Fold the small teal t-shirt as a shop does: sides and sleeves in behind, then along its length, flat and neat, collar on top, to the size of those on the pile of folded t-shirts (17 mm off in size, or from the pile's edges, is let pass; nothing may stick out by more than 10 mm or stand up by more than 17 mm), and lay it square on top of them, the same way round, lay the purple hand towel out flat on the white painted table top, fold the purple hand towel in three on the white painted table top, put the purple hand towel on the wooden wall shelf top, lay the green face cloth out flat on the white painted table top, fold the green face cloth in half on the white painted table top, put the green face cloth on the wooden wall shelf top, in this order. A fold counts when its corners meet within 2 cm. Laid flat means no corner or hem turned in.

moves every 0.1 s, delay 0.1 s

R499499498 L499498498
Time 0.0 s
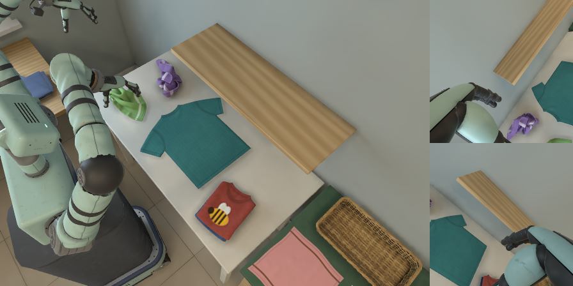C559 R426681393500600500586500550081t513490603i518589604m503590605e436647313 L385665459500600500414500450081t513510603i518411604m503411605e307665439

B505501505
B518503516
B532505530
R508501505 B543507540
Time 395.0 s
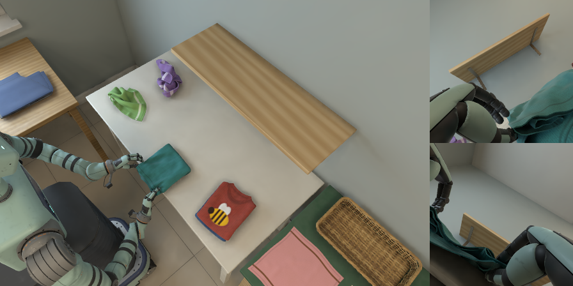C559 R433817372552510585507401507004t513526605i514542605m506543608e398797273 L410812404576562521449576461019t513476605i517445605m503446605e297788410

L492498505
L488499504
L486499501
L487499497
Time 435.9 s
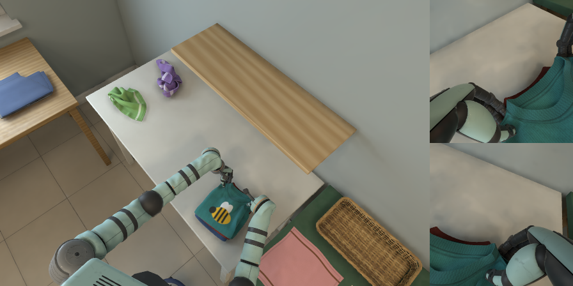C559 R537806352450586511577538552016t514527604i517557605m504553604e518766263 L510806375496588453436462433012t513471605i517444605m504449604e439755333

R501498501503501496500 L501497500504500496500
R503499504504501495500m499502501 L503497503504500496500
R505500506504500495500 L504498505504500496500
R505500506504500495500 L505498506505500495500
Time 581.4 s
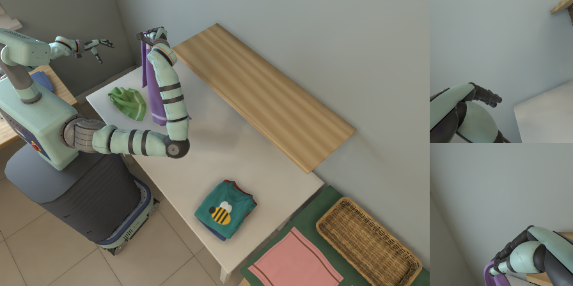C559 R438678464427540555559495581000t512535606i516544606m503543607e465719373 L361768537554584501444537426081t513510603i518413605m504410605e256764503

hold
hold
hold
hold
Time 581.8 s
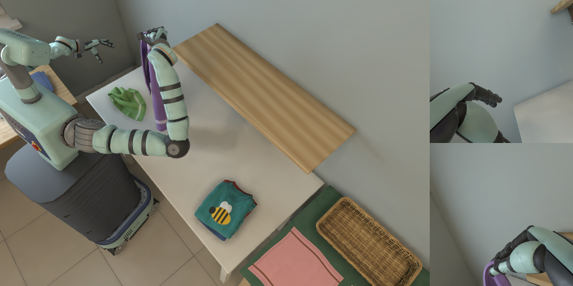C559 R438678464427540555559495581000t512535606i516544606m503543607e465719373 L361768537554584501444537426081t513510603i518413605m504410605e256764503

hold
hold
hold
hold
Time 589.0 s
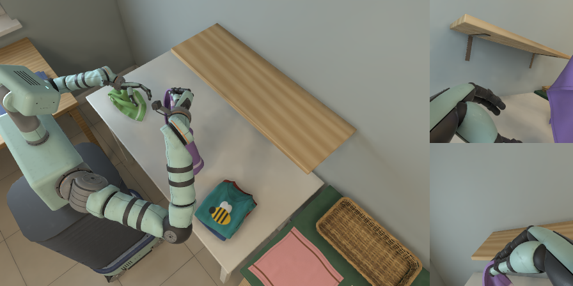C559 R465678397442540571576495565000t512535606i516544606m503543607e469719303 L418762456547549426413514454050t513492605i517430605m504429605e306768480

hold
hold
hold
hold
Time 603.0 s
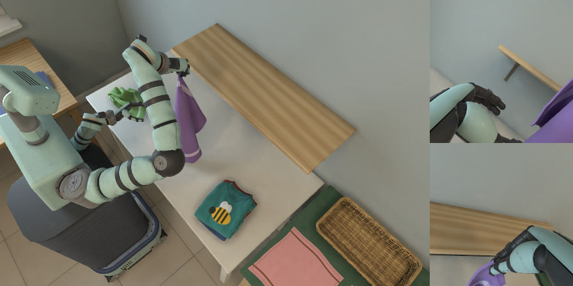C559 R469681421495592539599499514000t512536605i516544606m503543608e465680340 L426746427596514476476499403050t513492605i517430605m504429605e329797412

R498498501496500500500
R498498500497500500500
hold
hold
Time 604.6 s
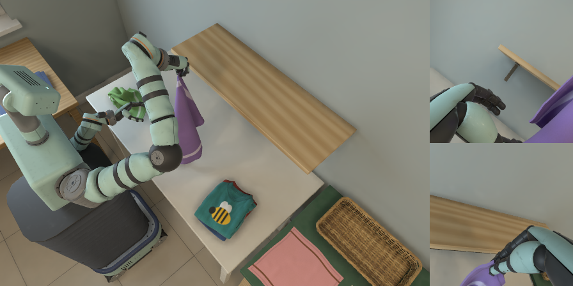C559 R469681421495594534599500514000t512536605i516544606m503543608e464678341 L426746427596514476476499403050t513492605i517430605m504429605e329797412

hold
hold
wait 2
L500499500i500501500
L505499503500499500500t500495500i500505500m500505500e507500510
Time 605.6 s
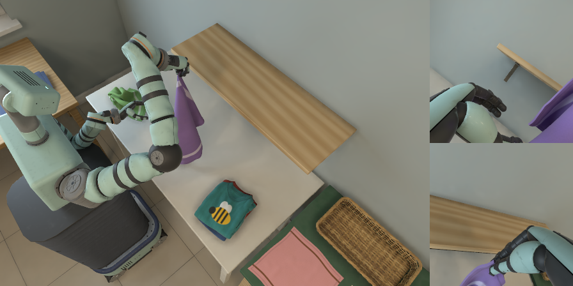C559 R469681421496594534599500514000t512536605i516544606m503543608e464678341 L433747430596515478478500402041t513488605i517435605m504434605e338796423

L528498507501498502500t500499500i500501500m500501500e528489529
L528498505500498502500t500493499i500505499m500503499e528487527
L527499504500497502500t500502500i500498500m499500500e527487520
L527499502501497502500e526486517
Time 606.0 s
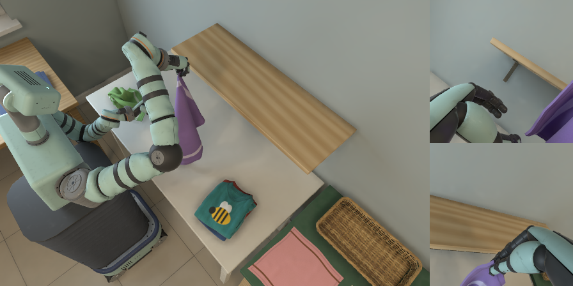C559 R469681421496594534599500514000t512536605i516544606m503543608e464678341 L446747433597518482482500402033t513483604i517438605m504436605e350790434

L528499500m500499501e524485513
L527501497500499501500e521486509
L525502495e520485512
L519502495e516488510
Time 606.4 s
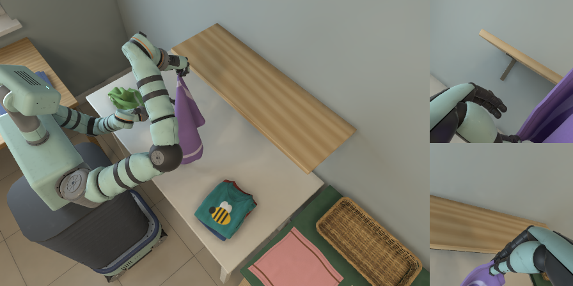C559 R469681421496594534599500514000t512536605i516544606m503543608e464678341 L459748433597520485485500401038t513486604i517435605m503435606e360784439

L513501497e510493504
L506499498e505497500
hold
hold
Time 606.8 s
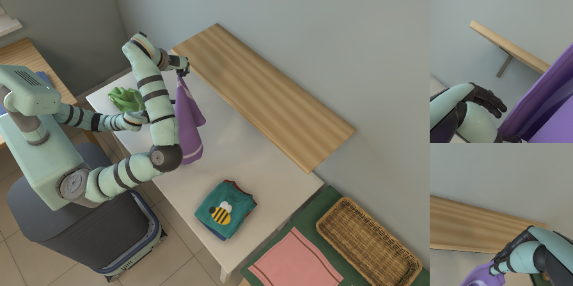C559 R469681421495594534599500514000t512536605i516544606m503543608e464678341 L464748432597520485485500401038t513486604i517435605m504435606e363782440

hold
hold
L499499500
hold
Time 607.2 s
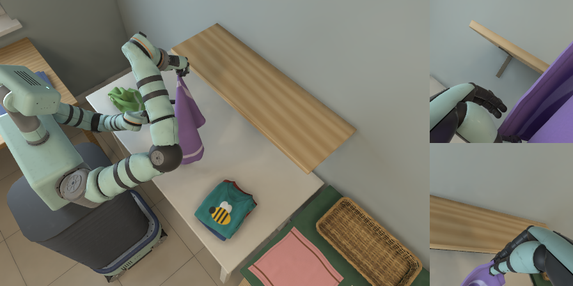C559 R469681421495594534599500514000t512536605i516544606m503543608e464678341 L464748432597520485485500401038t513486604i517435605m504435606e363782440

hold
hold
hold
hold
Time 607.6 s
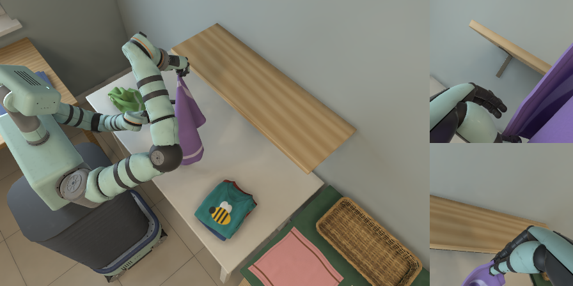C559 R469681421495594534599500514000t512536605i516544606m503543608e464678341 L464748432597520485485500401038t513486604i517435605m504435606e363782440

hold
hold
hold
hold
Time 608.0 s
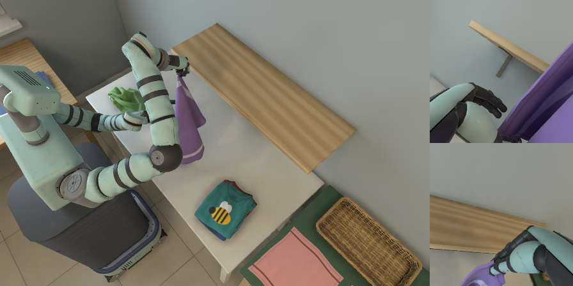C559 R469681421495594534599500514000t512536605i516544606m503543608e464678341 L464748432597520485485500401038t513486604i517435605m504435606e363782440

hold
hold
hold
hold
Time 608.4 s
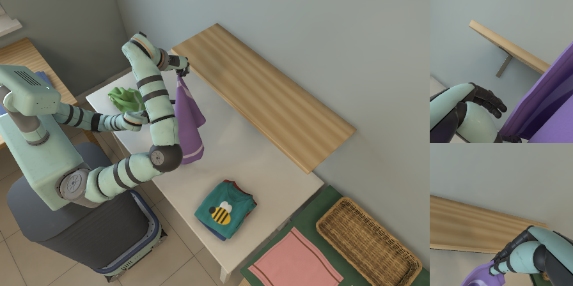C559 R469681421495594534599500514000t512536605i516544606m503543608e464678341 L464748432597520485485500401038t513486604i517435605m504435606e363782440

hold
hold
hold
hold
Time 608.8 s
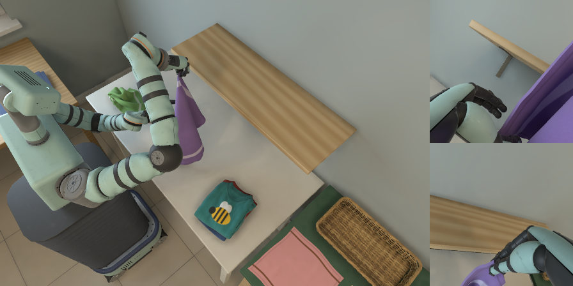C559 R469681421495594534599500514000t512536605i516544606m503543608e464678341 L464748432597520485485500401038t513486604i517435605m504435606e363782440

hold
hold
hold
hold
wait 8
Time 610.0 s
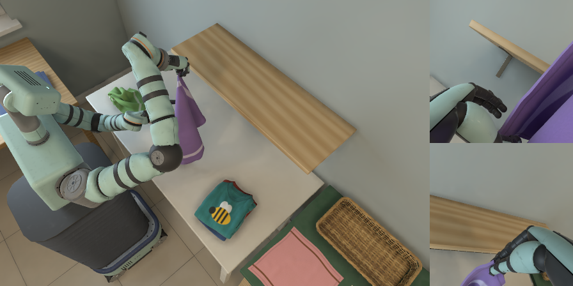C559 R469681421495594534599500514000t512536605i516544606m503543608e464678341 L464748432597520485485500401038t513486604i517435605m504435606e363782440

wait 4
L498499499t500498500i500501500m500502499
L498499498t500495500i500505500m500506499
L498499498
L498499498t500496500i500505500m500505500
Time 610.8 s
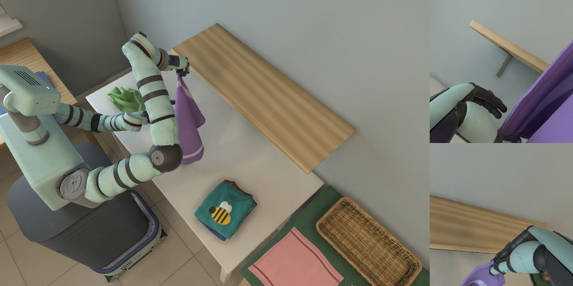C559 R469681421495594534599500514000t512536605i516544606m503543608e464678341 L464749432597520485485500401033t513483604i517438605m504439605e362782440

L498499499t500496500i500505500m500504500
Li500505500m500504500
Lt500497500i500505500m500504500
Lt500496500i500505500m500504500
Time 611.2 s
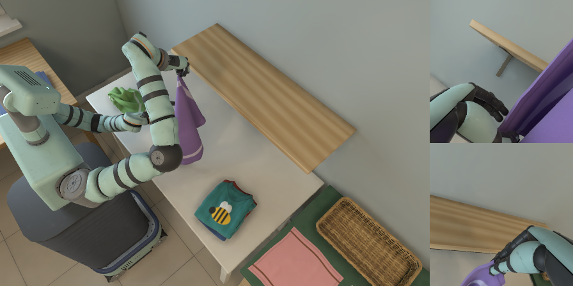C559 R469681421495594534599500514000t512536605i516544606m503543608e464678341 L464749431597520485484500401023t513479604i517444605m504444605e362782439

Lt500496500i500505500m500504500
Lt500496500i500505500m500504500
Lt500496500i500505500m500504500
Lt500496500i500505500m500504500
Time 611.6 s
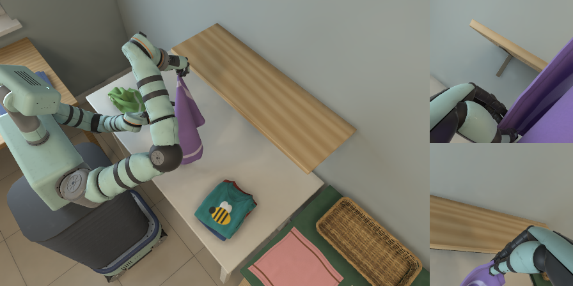C559 R469681421495594534599500514000t512536605i516544606m503543608e464678341 L464749431597520485485500401013t513475604i517450605m504449605e362782439

Lt500496500i500505500m500504500
Lt500496500i500506500m500504500
Lt500496500i500506499m500504500
Lt500496500i500506499m500505500
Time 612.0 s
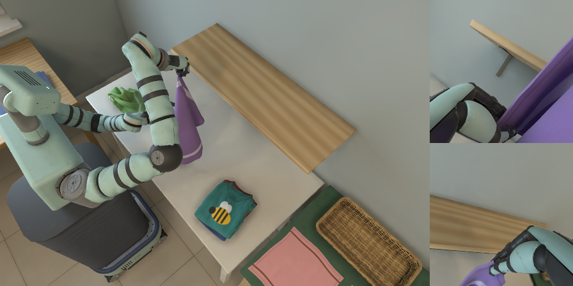C559 R469681421495594534599500514000t512536605i516544606m503543608e464678341 L464749431597520485485500401004t513471604i517455606m504453605e362782439

Lt500495500i500506498m500505500
Lt500494500m500505500
Lt500496499i500504499m500505500
Lt500493498i499505498m500501499
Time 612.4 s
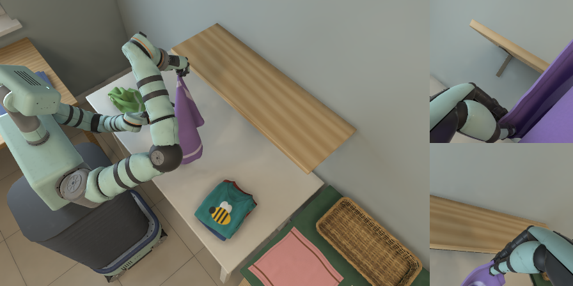C559 R469681421495594534599500514000t512536605i516544606m503543608e464678341 L464749431597520485484500401000t513470606i518457606m504458606e362782439

Lt501486495i499509496m500504497
Lt501479493i498513495m500505497
Lt502479492i498514494
hold
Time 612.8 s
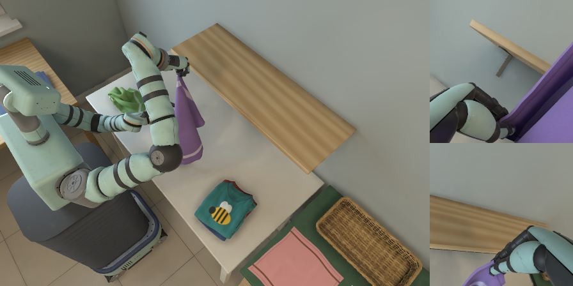C559 R469681421495594534599500514000t512536605i516544606m503543608e464678341 L464749431597520485485500401000t512469605i516457606m503460605e362782439

hold
Lt502479492m501505497
hold
Li494511495
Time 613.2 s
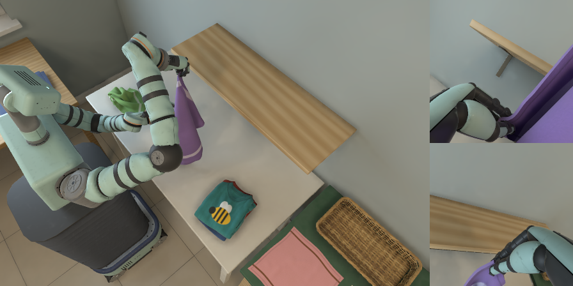C559 R469681421495594534599500514000t512536605i516544606m503543608e464678341 L464749431597520485485500401000t513467605i522460605m503460605e362782439

hold
hold
Li496513494
hold
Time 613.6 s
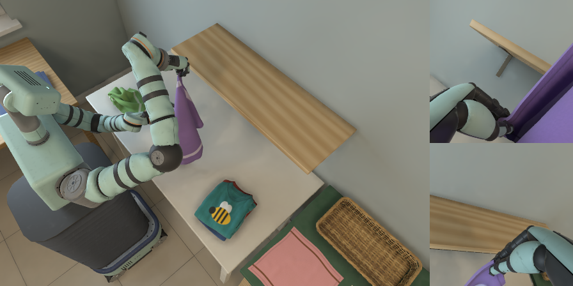C559 R469681421495594534599500514000t512536605i516544606m503543608e464678341 L464749431597520485485500401000t512467605i519458605m503460605e362782439

hold
hold
hold
hold
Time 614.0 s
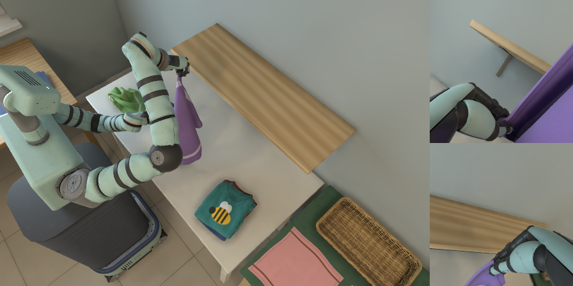C559 R469681421495594534599500514000t512536605i516544606m503543608e464678341 L464749431597520485484500401000t511466605i519458605m503460605e362782439

hold
hold
hold
hold
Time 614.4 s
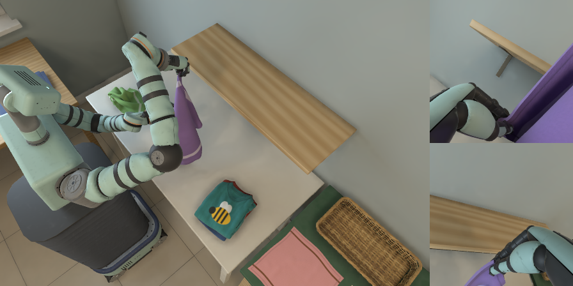C559 R469681421495594534599500514000t512536605i516544606m503543608e464678341 L464749431597520485484500401000t511466605i519458605m503460605e362782439

hold
hold
hold
hold
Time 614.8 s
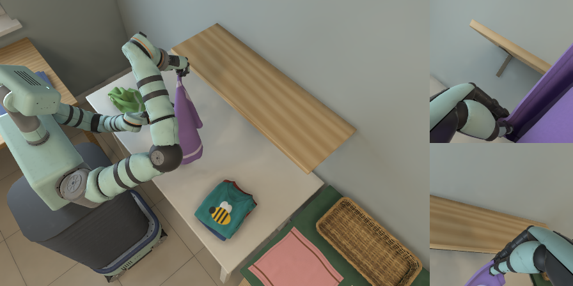C559 R469681421495594534599500514000t512536605i516544606m503543608e464678341 L464749431597520485484500401000t511466605i519458605m503460605e362782439

hold
hold
hold
hold
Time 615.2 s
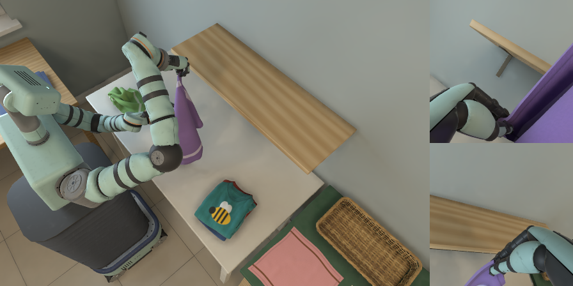C559 R469681421495594534599500514000t512536605i516544606m503543608e464678341 L464749431597520485484500401000t511466605i519458605m503460605e362782439

hold
hold
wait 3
L498498500501500500500
L497496501
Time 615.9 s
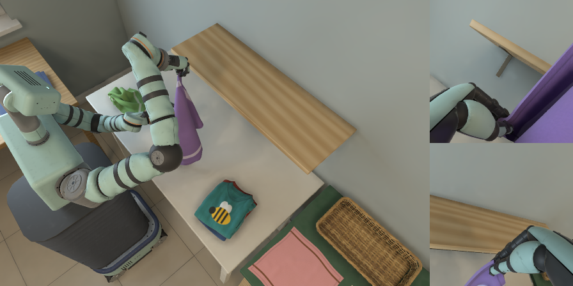C559 R469681421495594534599500514000t512536605i516544606m503543608e464678341 L464749431597521485484501401000t511466605i519458605m503460605e362782440

R498499500501499500500 L496494503502501501500
R498499499502499500500 L495493504502502502500
R498500499502499500500 L493491506503502503500
R497500500503499500500 L491488507504502504500
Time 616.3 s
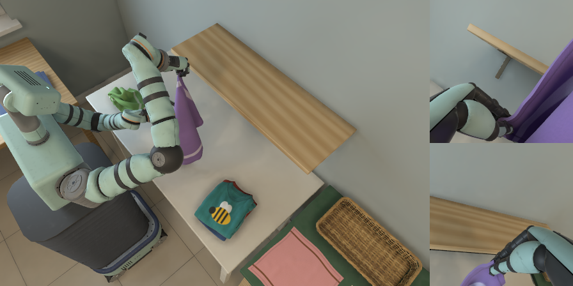C559 R469682421495593536599500515000t512536605i516544606m503543608e464679340 L462746433596524483482503402000t511466605i519458605m503460605e362782441

R497500500504499500500 L490485509505502505500
R497501499504499500500 L489484510505502505500e503493512
R498502499504498501500e506512498 L488482511506503505500e503489520
R498501499505498501500 L487479512507504506500e504485527
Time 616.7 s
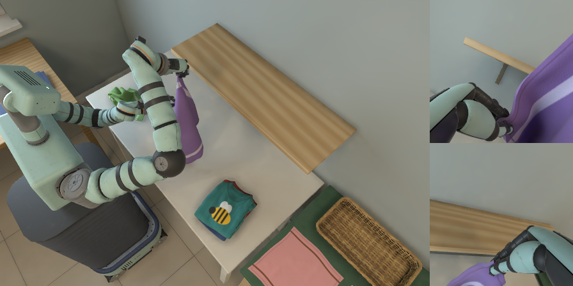C559 R468683421494591542599499517000t512536605i516544606m503543608e466683338 L458740437593533482478510403000t511466605i519458606m503460605e363779447

R497502499506498500500 L485477515508504508500e505479533
R497502499507498500500 L484475516509504508500e504475535
R497503499507498501500 L482473517510505509500e504477528
R497503499508497501500 L481471518511505510500e506479520
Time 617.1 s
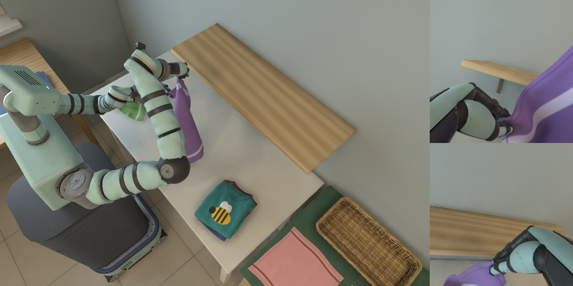C559 R468684421492586551598498520000t512536605i516544606m503543608e469688335 L451730444587547482470519407000t511466605i519458606m503460605e365770460

R497503499509497500500 L480468520511505511500e508478517
R497504498509497500500 L479466521512506511500
R497504498509497501500 L478467521512506511500e506471521
R497504499509497501500 L478467520512506511500e505467523
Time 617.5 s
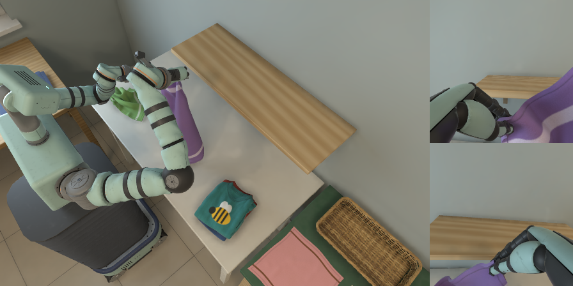C559 R467686421488578562597496524000t512536605i516544606m503543608e471695331 L442717453576563484458529414000t511466605i519458606m503460605e368759468

R497504499508497501500 L479468520512505511500e504467519
R497503499508497501500 L481470519511505511500e503468517
R497503499508498500500 L482472516510505510500e496466521
R498503499507498500500 L483475515509505509500e486462527
